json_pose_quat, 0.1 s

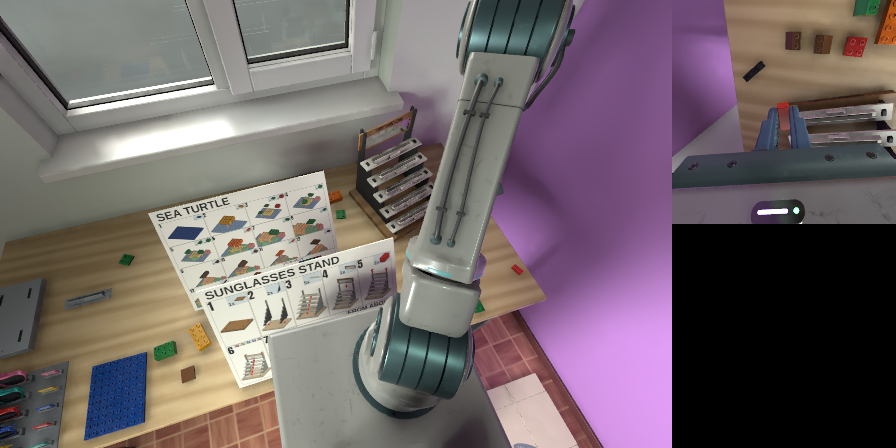R 428 -339 176, 4 -21 -98, -18 96 -21, 12. Base. Head -14 57. Camera -9 132 871, 52 -13 -84, -25 -97 0
{"arm": {"position": [0.428, -0.339, 0.176], "rotation": [0.009, -0.089, 0.990, -0.105], "gripper": 0.012}, "base": [0.000, 0.000, 0.000], "head": [-0.250, 0.999]}

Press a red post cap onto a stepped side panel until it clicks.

{"arm": {"position": [0.468, -0.323, 0.210], "rotation": [0.014, -0.102, 0.985, -0.136], "gripper": 0.000}}
